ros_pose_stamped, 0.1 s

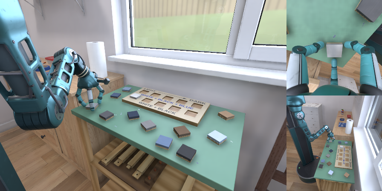R 166 359 778, 0 0 -100, -79 -61 0, 64, tips 0 -40 152, 35 20 152, -35 20 152. Base. Camera 275 -314 1107, 19 89 -41, 98 -22 -1
pose: {position: {x: 0.1665, y: 0.3586, z: 0.7785}, orientation: {x: 0.898, y: -0.441, z: 0.000, w: 0.000}}
gripper: {position: 0.0635}
thumb: {thumb_x: 0.0000, thumb_y: -0.0402, thumb_z: 0.1522}
index: {index_x: 0.0347, index_y: 0.0200, index_z: 0.1523}
middle: {middle_x: -0.0346, middle_y: 0.0200, middle_z: 0.1521}
base: {forward: 0.0000, left: 0.0000, turn_left: 0.000}

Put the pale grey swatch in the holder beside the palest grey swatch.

pose: {position: {x: 0.1665, y: 0.3586, z: 0.7786}, orientation: {x: 0.898, y: -0.441, z: 0.000, w: 0.000}}
gripper: {position: 0.0516}
thumb: {thumb_x: 0.0000, thumb_y: -0.0322, thumb_z: 0.1522}
index: {index_x: 0.0277, index_y: 0.0160, index_z: 0.1523}
middle: {middle_x: -0.0281, middle_y: 0.0165, middle_z: 0.1521}
base: {forward: -0.0002, left: 0.0000, turn_left: 0.000}
